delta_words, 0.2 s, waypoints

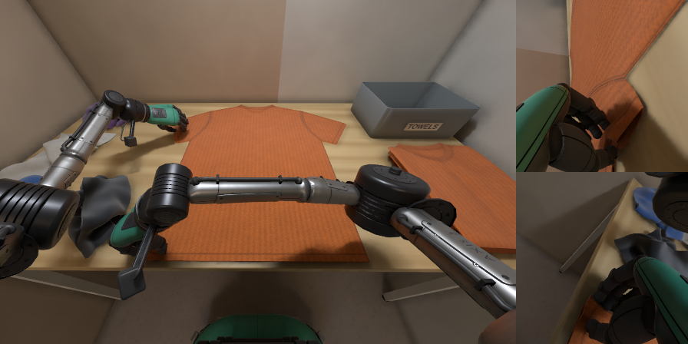R -227 386 125, -2 100 0, -100 -2 0, 19, tips 15 29 124, 21 64 125, 4 61 125, -12 61 122, -28 63 109. L -313 386 578, -8 81 58, -97 7 -23, 17, tips 15 -31 125, 21 -64 126, 4 -61 125, -12 -61 122, -27 -65 109. Base. Head 0 34. Camera 403, 0 74 67, 100 0 0

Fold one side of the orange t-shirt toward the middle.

R right 2 down 3 away 1 tipaway 0 close 8t500505500i500496500m500495500r500494500l501495500 L right 1 down 6 away 1 tipleft 1 close 10t500495500i500508499m500505500r500505500l500505500 B500500500
